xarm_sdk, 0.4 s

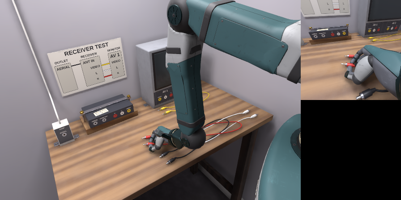R 546 -80 -2, 57 38 -73, 56 -83 0, 2, tips 18 35 106, 18 60 107, 7 43 71. Camera 151 368 568, 54 -66 -52, -80 -59 -8
arm.set_servo_cartesian([545.6, -80.4, -2.3, 179.9, -43.0, 34.3])
arm.set_gripper_position(17)
arm.move_thumb(17.8, 34.8, 106.1)
arm.move_index(18.1, 60.4, 107.4)
arm.move_middle(6.6, 43.2, 71.3)

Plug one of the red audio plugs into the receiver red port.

arm.set_servo_cartesian([545.7, -80.4, -2.2, 179.8, -43.0, 34.3])
arm.set_gripper_position(4)
arm.move_thumb(17.9, 35.6, 105.4)
arm.move_index(18.1, 59.5, 107.0)
arm.move_middle(6.6, 43.2, 69.2)
